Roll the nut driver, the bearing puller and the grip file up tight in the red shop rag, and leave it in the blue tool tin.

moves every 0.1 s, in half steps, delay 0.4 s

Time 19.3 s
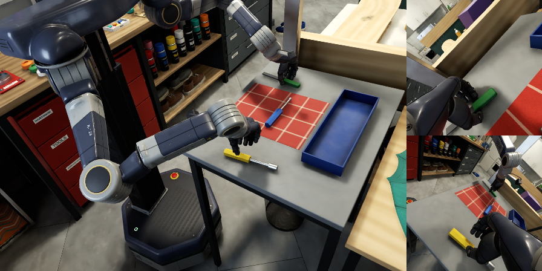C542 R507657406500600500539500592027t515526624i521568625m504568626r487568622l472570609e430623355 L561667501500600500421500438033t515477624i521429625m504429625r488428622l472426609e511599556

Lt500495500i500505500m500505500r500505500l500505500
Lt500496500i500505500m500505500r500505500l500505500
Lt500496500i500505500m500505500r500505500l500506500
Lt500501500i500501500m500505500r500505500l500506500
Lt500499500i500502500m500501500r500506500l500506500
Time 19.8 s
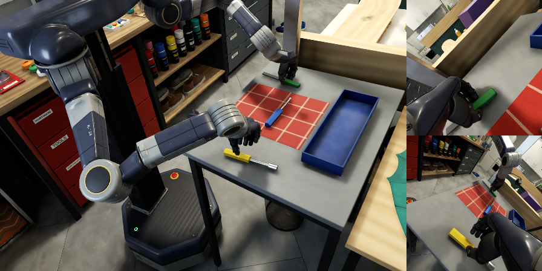C542 R507657406500600500539500592027t515526624i521568625m504568626r487568622l472570609e430623355 L561667501500600500421500438020t515471625i521436626m504436625r488435622l472433609e511599556

Lt501487497i500507498m500502499
Lt502476492i499512496m500504497
Lt503470488i499515494m500507496
Lt503473488m500508496
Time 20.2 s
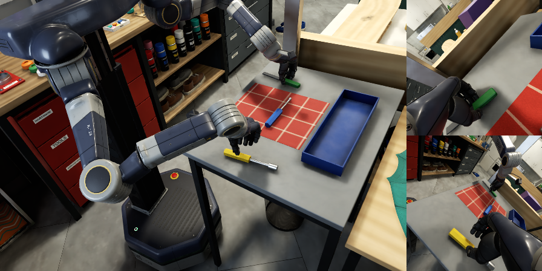C542 R507657406500600500539500592027t515526624i521568625m504568626r487568622l472570609e430623355 L561667501500600500421500438018t515471625i521437626m504439626r488442622l472441609e511599556

Lt503473489i500518494m501510497r500505498l501501500
Lm501510496
hold
hold
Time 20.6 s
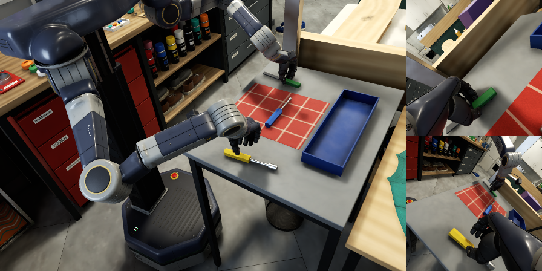C542 R507657406500600500539500592027t515526624i521568625m504568626r487568622l472570609e430623355 L561667501500600500421500438014t516467624i521437626m504438625r487443622l472442609e511599556

Lt501473489i498518493r501501500
L498494499
L498486499
L495472496500504500500
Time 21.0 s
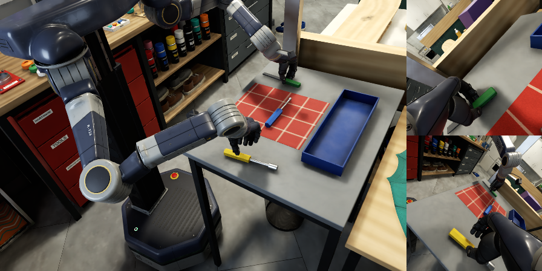C542 R507657406500600500539500592027t515526624i521568625m504568626r487568622l472570609e430623355 L561667501500600500421500438014t516467624i522438626m504439626r487446621l473443609e511599556

L494456489500510500500
L492450473500520500500
L486456454500534500500e509468493
L483468439500544500500
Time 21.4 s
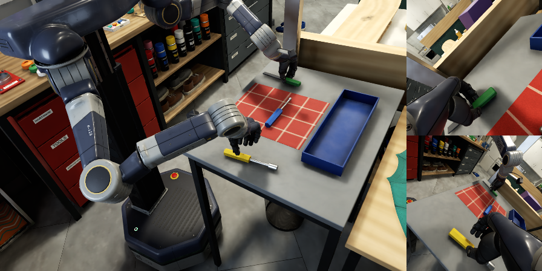C542 R507657406500600500539500592027t515526624i521568625m504568626r487568622l472570609e430623355 L561664501500600500421500439014t516467624i521438626m504439626r488446621l473443609e511597557

L482480432500550500500
L483490431499552497500
L482498432499552497500e510492487
L480504432500550500500
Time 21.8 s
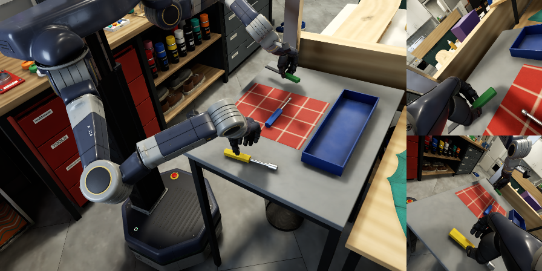C542 R507657406500600500539500592027t515526624i521568625m504568626r487568622l472570609e430624355 L558654489500600500407500464014t516467624i521438626m504439626r488446621l473443609e513592556

L481504430500550500500
L483506431500552500500
L482504432500552500500r499500500e514496482
L482504432498552499500e513496477
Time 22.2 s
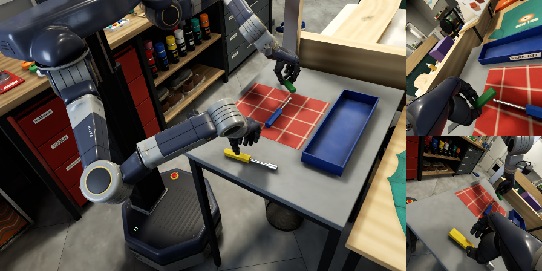C542 R507657406500600500539500592027t515526624i521568625m504568626r487568622l472570609e430623355 L555655474501600500400501504014t516467624i521438626m504439626r488446621l473443609e515590553

L480504432498552499500e515500474
L482506437500548500500e516502470
L484510442500542500500e516504470
L488514454498534499500e512506475
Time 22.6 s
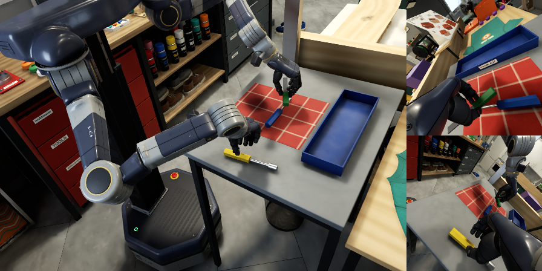C542 R507656406500600500539500592027t515526624i521568625m504568626r487568622l472570609e430623355 L551656458501600500410501543014t515467624i521438626m504439626r487446621l473443609e518590548

L492522473498520499500e508510486
L496528490498508499500
L496530499
L497526501
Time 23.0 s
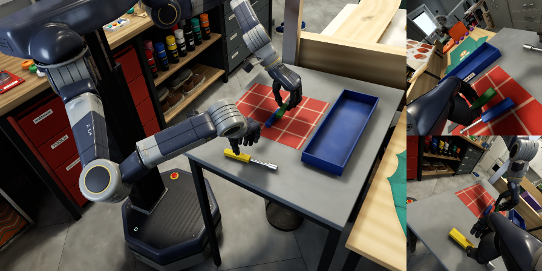C542 R507657406500600500539500592027t515526624i521568625m504568626r487568622l472570609e430622355 L549658447501600500425500566014t515467624i521438626m504439626r487446621l473443609e521591542

L499518502500500500500
L497510501
hold
hold
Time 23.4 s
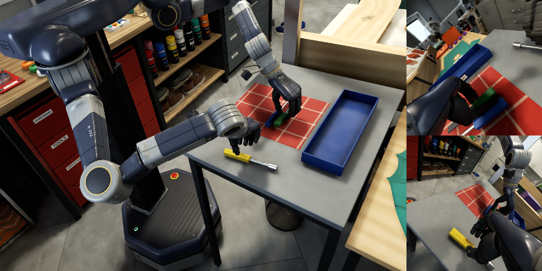C542 R507657406500600500539500592027t515526624i521568625m504568626r487568622l472570609e430623355 L548665446501600499428501569014t515467624i521438626m504439626r487446621l473443609e522595541

hold
R497504501t500494500i500505500m500505500r500506500l500505500 Lt501486496i499509497m500505498
R497512501 Lt500501500i500501500m500501500
R498520499500498500500 L500498500t500501500i500499500m500499500r500498500l500498500
R500528500i500502500 Lt500502500i500497500m500497500r500496500l500497500
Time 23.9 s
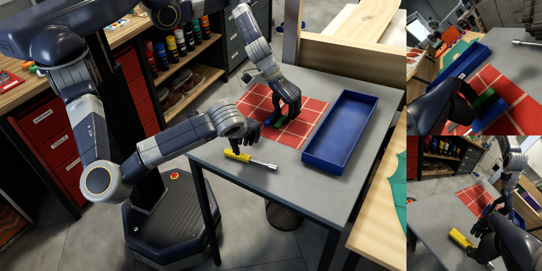C542 R507657406500600500539500592027t515526624i521568625m504568626r487568622l472570609e430623355 L548666446501600500428501569014t515467624i521438626m504439626r487446621l473443609e521596541

R499532502500498500500 L501496498t500502500i500496500m500496500r500495500l500495500
R499532502e498508506 L501490498t500505500i500495500m500494500r500491500l500493500
R497524501 L501476498i500497500m500496500r500491501l501492500
R497514501501498498500 L501462503t500502500r500492501l500492500
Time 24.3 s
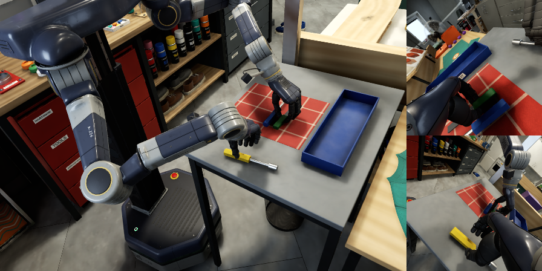C542 R507660406500600500538500592037t515520624i521573625m504573626r487574622l472575609e430625356 L548666446501600500428501569018t515470625i521436626m504438626r487445621l473442609e522596541

L503456519
R497500501 L508454540500502500500m500500499e485460533
L515458560500504500500
L521466577500506500500
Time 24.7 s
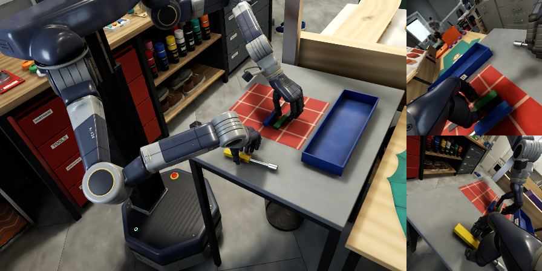C542 R508667406500600500537500593038t515520624i521573625m504573626r487574622l472575609e429627357 L549662446501600500428501569028t515474624i521432626m504432626r487434621l473432609e522593541

L525478588499506502500i500501499
L529486589500506500500e449486562
L531492590500506500500e451494553
R498498499 L531492590500508500500e450506549
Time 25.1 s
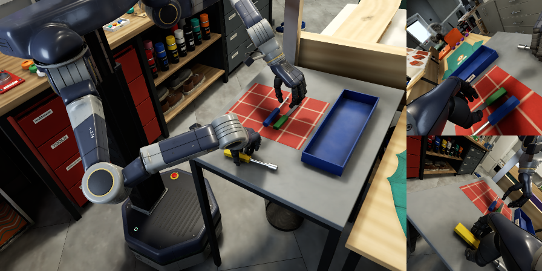C542 R508667406501600500537499593038t515520624i521573625m504573626r487574622l472575609e429627357 L552653456501600500429501571027t515474625i521432626m504432625r487432622l473429609e515585553

L531492590500508500500e456516540
L530494592502506501500e458522535
L530494587502506501500e465524529
L526494580500506500500e473524519
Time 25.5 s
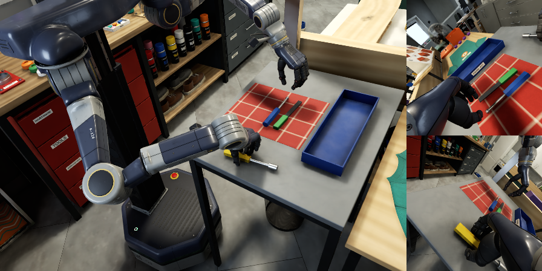C542 R508667406500600500537499593038t515520624i521573625m504573626r487574622l472575609e429628357 L560650478501600499433501575027t515474625i521433625m504432625r487432622l473429609e503584565

L519494559501506498500
L511496537
L504496517
L499498504
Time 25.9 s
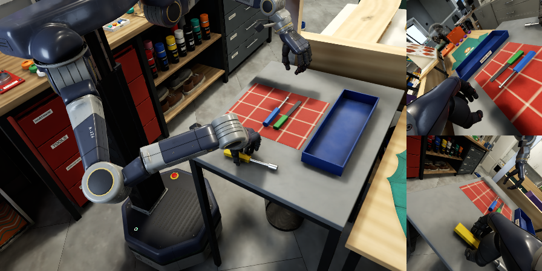C542 R508667406500600500537500593038t515520624i521573625m504573626r487574622l472575609e429627357 L566649496500600499436501577027t515474625i521433625m504432625r487432622l473429609e495589572

hold
hold
Rt500506500i500495500m500494500r500495500l500495500
hold
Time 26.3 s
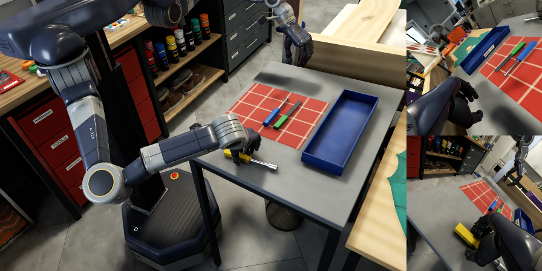C542 R508667406500600500537500593038t515520624i521573625m504573626r487574622l472575609e429627357 L568649503501600500438501578027t515474625i521433625m504432625r487432622l473429609e493591573

Ri500495500m500494500r500495500l501495500
Rt500504500i500494500m500494500r500495500l501495500
Rt500504500i500495500m500494500r500495500l500495500
Rt500504500i500494500m500494500r500494500l500495500
Rt500502500m500494499r500494500l500495500
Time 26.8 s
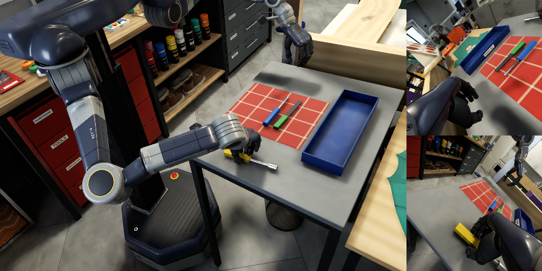C542 R508667406500600500537500593026t515526624i521568626m504566626r487569622l472570609e429627357 L568649503501600500438501578027t515474625i521433625m504432625r487432622l473429609e493591573

Rt501506499i500496499m501498499r500493500l500493500
Rt502518495i500492497m501496498l500495500
Rt503528489i500488495m501494496
Rt503528489i499486495m500493496r501495498
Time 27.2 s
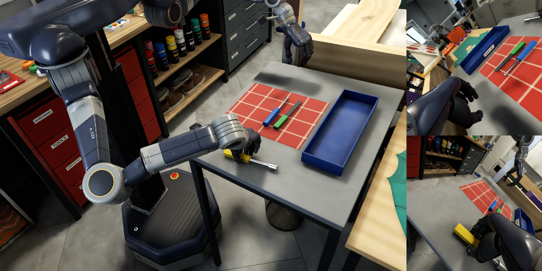C542 R508667406500600500537499593020t515527625i521563626m503561626r487562622l472564609e429627357 L568649503501600500438501578027t515474625i521433625m504432625r487432622l473429609e493591573

Rt502528489i499484494m500491496r501494498l500498500
Rt501526490i499483494
Rr500495498
hold
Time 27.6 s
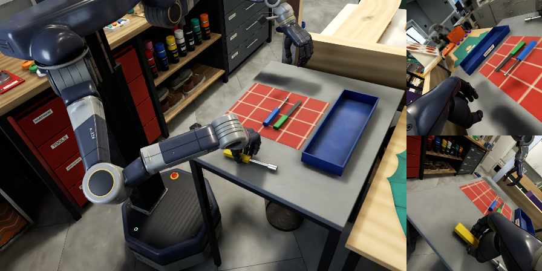C542 R508667406500600500537500593017t516531624i521564625m504561625r488559622l472559609e429627357 L568649503501600500438501578027t515474625i521433625m504432625r487432622l473429609e493591573

R498492499
R498484499
R503470503500504500500
R511458511500512500500
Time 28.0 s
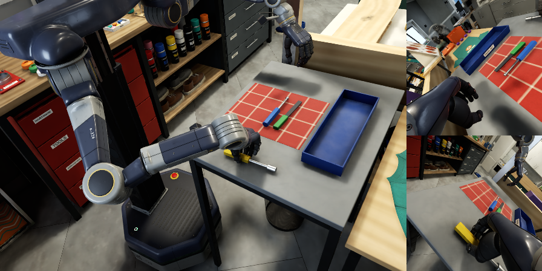C542 R508667406500600500537500593017t517530624i521564625m504561625r487557622l472557609e429627357 L568649503501600500438501578027t515474625i521433625m504432625r487432622l473429609e493591573

R523456522500524500500
R540460535500536500500t499527489
R551468544500546500500e540476507
R557480547498552499500
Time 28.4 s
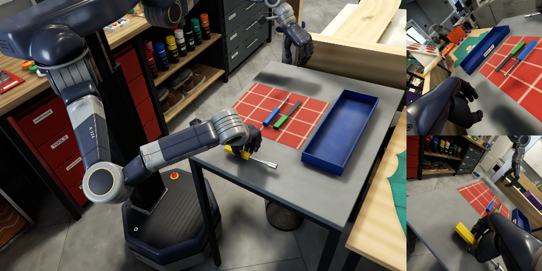C542 R510660408500600500543500590017t517530624i521564625m504561625r487557622l472557609e431625356 L568649503501600500438501578027t515474625i521433625m504432625r487432622l473429609e493591573

R558490549498554499500
R558498549501554498500
R558502549501552498500
R558504549501552498500
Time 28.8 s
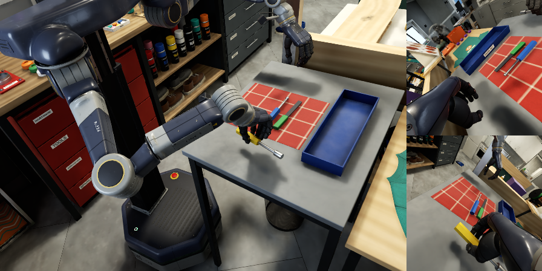C542 R520655416500600500568501573017t516530624i521564625m504561625r487557622l472557609e439620358 L568649503501600500438501578027t515474625i521433625m504432625r487432622l473429609e493590573

R558504549501554498500e565484554
R558504549499554497500e564482560
R558504549499554497500e565484574
R559506547498554499500e563484586
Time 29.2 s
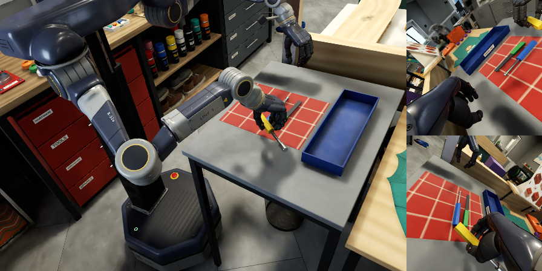C542 R535655429499600500594500535017t516530624i521564625m504561625r487558622l472557609e452619366 L569649503501600500438501578027t515474625i521433625m504432625r487432622l473429609e493591573

R559506547498554499500t498527490e559480595
R559504547500554500500e554476606
R557504547501552498500e547472614
R552506542499550497500
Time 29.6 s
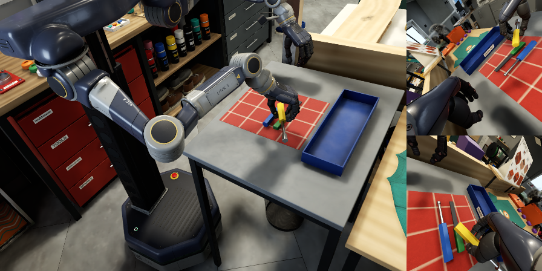C542 R549656440500600500600500495017t516530624i521564625m504561625r487558622l472557609e466614382 L569649503501600500438501578027t515474625i521433625m504432625r487432622l473429609e493590573

R539512533498540499500
R522522520498524499500
R510528506498514499500
R503532499
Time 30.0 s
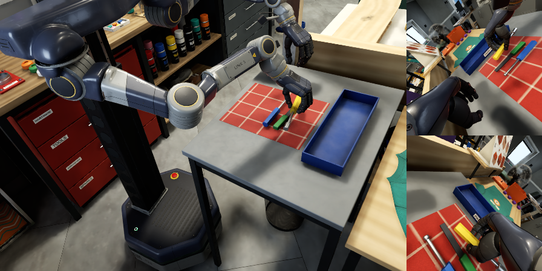C542 R562658451500600501591500458017t515530624i521563625m504561625r487558622l472557609e476609407 L569649503501600500438501578027t515474625i521433625m504432625r487432622l473429609e493590573

R498528499
R496518499
R496510499
hold
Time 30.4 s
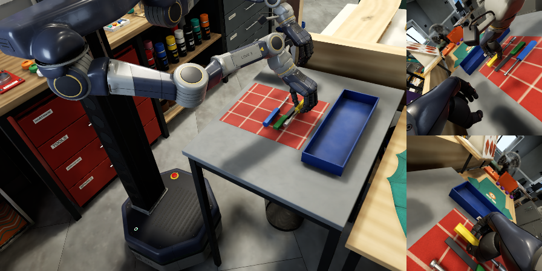C542 R565664453500600500586500450017t515530624i521563625m504561625r487558622l472557609e477608419 L568649503501600500438501578027t515474625i521433625m504432625r487432622l473429609e493590573

hold
hold
hold
hold
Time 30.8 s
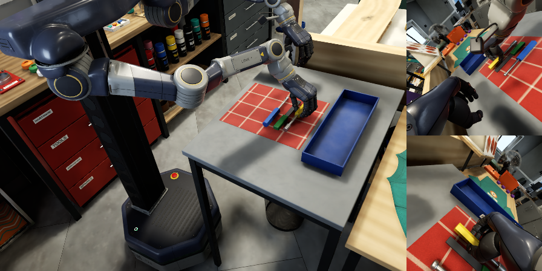C542 R565667453500600500587500450017t515530624i521563625m504561625r487558622l472557609e476609420 L569649503501600500438501578027t515474625i521433625m504432625r487432622l473429609e493590573

R494496498
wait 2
Ri500484495m501492497r501495498
hold
Rt498521492i500488496m500494498r501496498 L498498499500502500500
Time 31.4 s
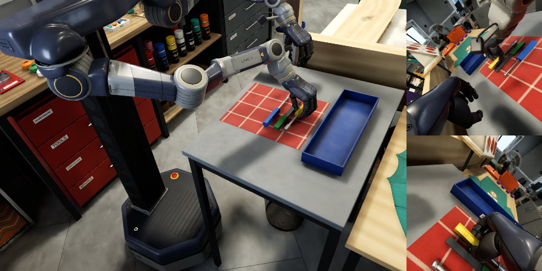C542 R564666452500600500587500450017t515530624i521563625m504561625r487558622l472557609e476609419 L569649503501600500438501578027t515474625i521433625m504432625r487432622l473429609e493590573

Rt499508498i499496499m500498499r500498499 L501496496501506498500
Rt500499500i499501500m500501500r500501500l500501500 L506496490501514496500
Rt500498500i499503500m500502500r500502500l500503500 L513496484502526494500
R499498497t500498500i500504500m500503500r500503500l500504500 L520496478503536493500
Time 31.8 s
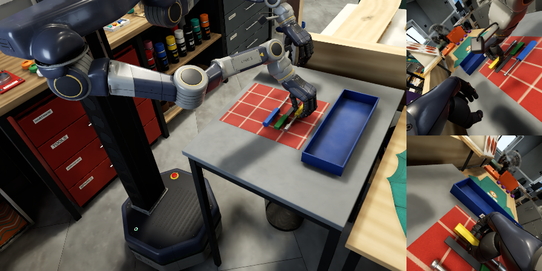C542 R564667452500600500587500450017t515529624i522563626m504561626r487558622l472557609e476609419 L569649503501600500438501579027t515474625i521433625m504432625r487432622l473429609e493591573

R499496497t500497500i500504500m500504500r500504500l500505500 L523494475504542491500e541516469
R499492497m500505500r500508500l500508500 L523494475504544489500e542514465
R500482496t500499500i500501500l501508500 L523494475504542491500e541514463
R500470496l500507500 L520496476504540491500e539512462
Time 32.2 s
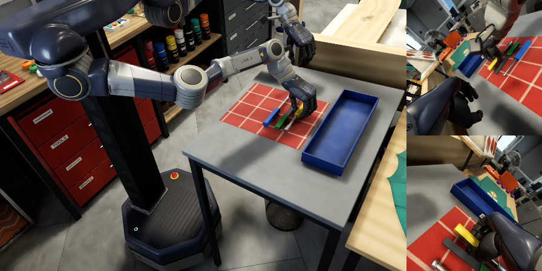C542 R564666452500600500587500450023t515527624i520566626m504563626r487560622l472560609e476609419 L572649500505600501454501589027t515474625i521433625m504432625r487432622l473429609e498594570

R500458496t500501500 L516496483503530493500e526506472
R503450493 L509496489501518496500
R506458491 L502496494501510498500
R505470493
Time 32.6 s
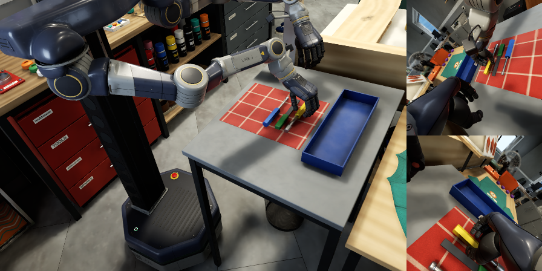C542 R565663452500600500587500450028t515525624i521568626m504568626r487568622l473569609e477608419 L578648494512599501486501599027t515474625i521433625m504432625r487432622l473429609e506597562

R501484496
hold
hold
Li500499501
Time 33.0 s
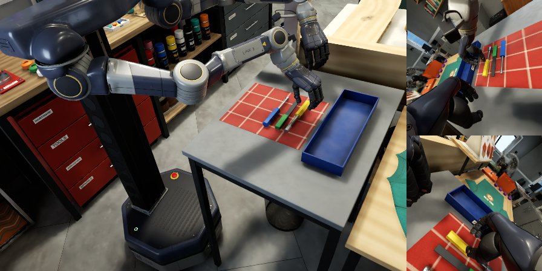C542 R567655450500600500587500450027t515526625i521568626m504568626r487568622l472571609e478604418 L580648493514599500495500600027t515474625i521433625m504432625r487432622l473429609e509597559

Lt500504501i500494502m500504498
Lt500515502i498482503m500516486r501512493l501506498
Lt500527501i496474501m501523469r502524476l505523488
Lt500530498i495470496m502518459r503526457l507532469
Lt500523496m502508467r502514455l504522459
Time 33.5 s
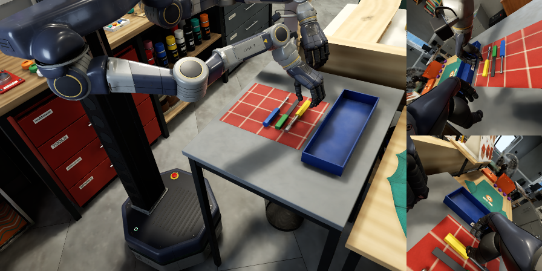C542 R567654450500600500587500450027t515526625i521568626m504568626r487568622l472571609e478603419 L580648493514599500495500600030t515477625i521428627m504435623r487433621l473430609e509597559

Lt500513497m501502484r501503472l501508468
Li499495498m500501494r500499489l500500482
Lm500500497r500499497l501500495
Ll501500498
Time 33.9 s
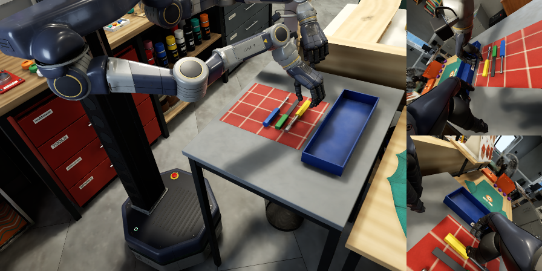C542 R567654450500600500587500450027t515526625i521568626m504568626r487568622l472571609e478603419 L580648493514599500495500600066t515509624i516399625m506457579r490461572l479462571e509597559

Lr500500499l500500499
Rt500496501i500505501m500496497r500499499 Ll500499498
Rt500485502i499518502m501484486r501488493l501495499
Rt500474501i496530500m501479470r502476477l505477488
Rt500470498i495529497m502482459r502474458l507468469
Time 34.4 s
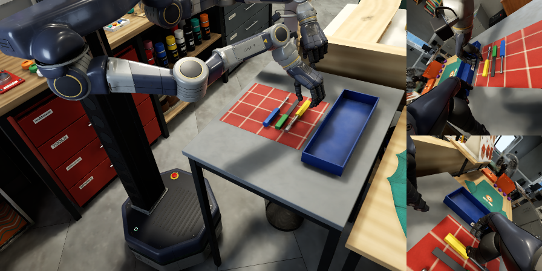C542 R567654450500600500587500450028t515525625i521568626m504568626r487568622l472571609e478603419 L580648493514599500495500600070t515512623i515399625m506457575r490460566l479462561e509597559

Rt500476496i496519496m501492466r503486454l505478459
Rr501498473l502492467
Rm500500493r500501489l500501485
Rr500500497l500500496
